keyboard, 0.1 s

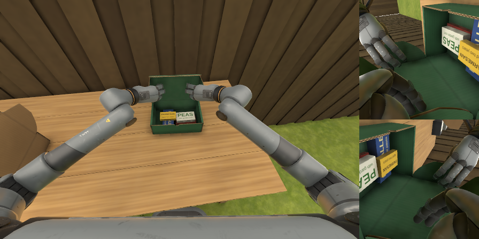R 92 463 509, -3 51 86, -100 0 -3, 53, tips 17 19 126, 27 85 127, 6 93 125, -17 94 121. L -128 463 502, -6 51 86, -100 0 -7, 26, tips 17 -30 122, 26 -69 124, 6 -76 123, -15 -77 122. Base. Head -1 53. Camera 640, 0 80 60, 100 0 0

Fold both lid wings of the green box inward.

R> a1 f1 s1 x2 thumb 0 -2 0 index 0 2 0 L> d2 f1 s1 x15 thumb 0 2 1 index 0 -2 1
